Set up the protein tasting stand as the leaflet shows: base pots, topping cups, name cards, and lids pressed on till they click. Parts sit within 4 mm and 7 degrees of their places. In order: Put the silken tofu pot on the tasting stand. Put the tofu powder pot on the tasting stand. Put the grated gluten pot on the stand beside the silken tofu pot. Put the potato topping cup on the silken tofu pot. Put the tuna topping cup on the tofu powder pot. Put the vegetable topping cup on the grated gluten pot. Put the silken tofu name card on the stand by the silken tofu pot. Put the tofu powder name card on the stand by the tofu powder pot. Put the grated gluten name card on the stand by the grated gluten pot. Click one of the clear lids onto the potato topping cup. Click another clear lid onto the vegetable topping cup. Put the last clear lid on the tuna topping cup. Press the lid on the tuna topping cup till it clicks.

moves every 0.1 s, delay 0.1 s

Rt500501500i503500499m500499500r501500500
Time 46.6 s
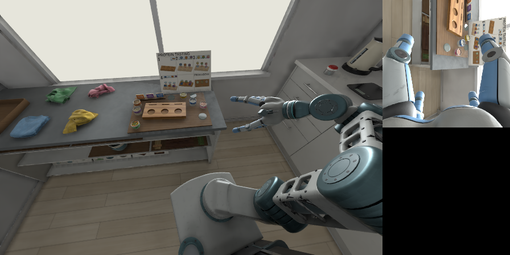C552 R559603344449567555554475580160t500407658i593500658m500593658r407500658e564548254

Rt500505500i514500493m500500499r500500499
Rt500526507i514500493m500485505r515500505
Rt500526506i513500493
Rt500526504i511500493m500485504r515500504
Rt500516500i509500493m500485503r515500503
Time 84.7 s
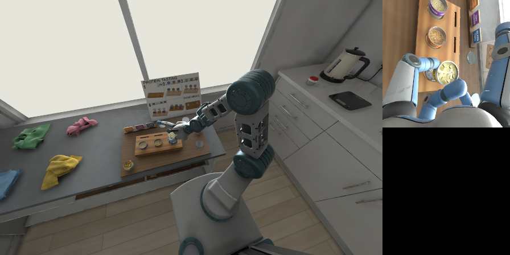C552 R471665356441577526541500591047t500468657i616500644m500534660r523500598e538554316

R500500499e501501499
hold
hold
hold
hold
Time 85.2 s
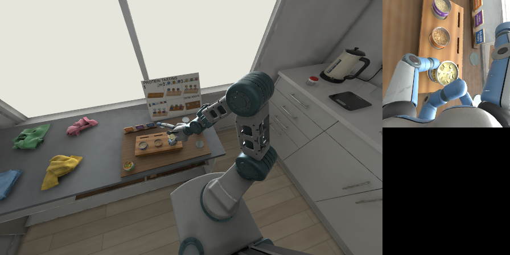C552 R471666355441577525540500592047t500468657i616500644m500534660r523500598e539555315

R500501500
R501503499
R501504498
R500505499501500500500e498504500
R500506499e499505498
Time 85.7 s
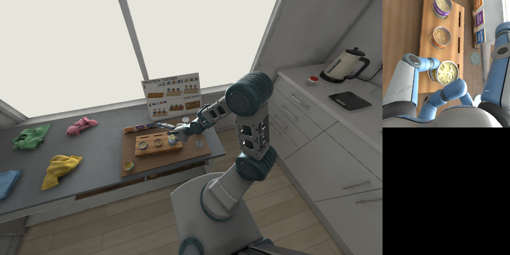C552 R471667355441577525540500592047t500468657i616500644m500534660r523500598e538555316

R500506499
R501505500
R500506500
hold
hold
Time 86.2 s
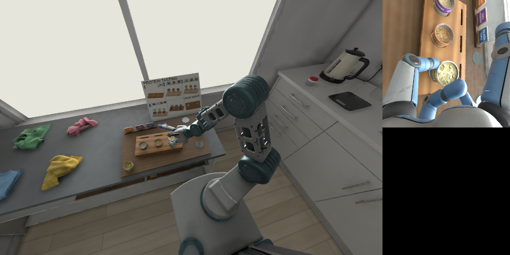C552 R471670355441577526540500592047t500468657i616500644m500534660r523500598e537558317

R500500500
hold
Rt500489500m500506500
Rt500487499m500509500
hold
Rt500494500m500505499
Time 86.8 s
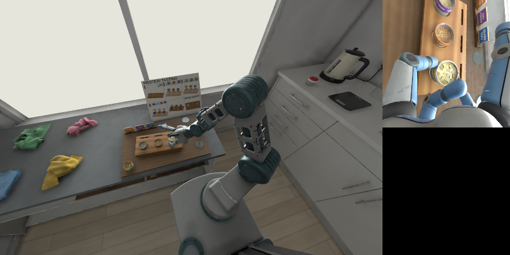C552 R471670355441577526540500592057t500461657i616500644m500537660r523500598e537558317

Rt500501501m500501499
Rt500503501m500499498
hold
Rt500502500
hold
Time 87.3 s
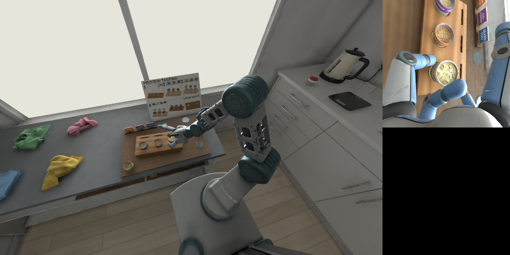C552 R471670355441577526540500592063t500458657i616500644m500541658r523500598e537558317

hold
R505488499
R513477499
R529476506
R541483515499499500500
R548493522
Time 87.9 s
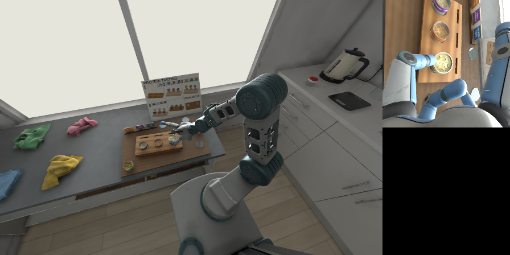C552 R479663356441577526540499592063t500459657i616500644m500541658r523500598e545554312

R550501526500499500500
R550508528500499500500
R549511529500499500500
R547513528500499500500e525516518
R543514526500499500500e524518518
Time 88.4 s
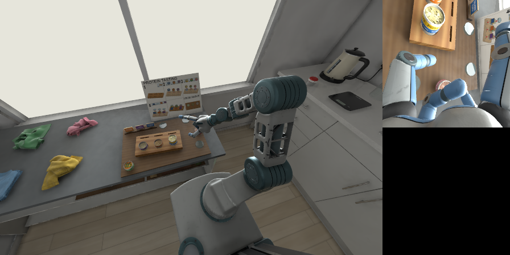C552 R505665370441577524538500593063t500459657i616500644m500541658r523500598e559556317

R532515521
R520515516
R509510508
R503503502
hold
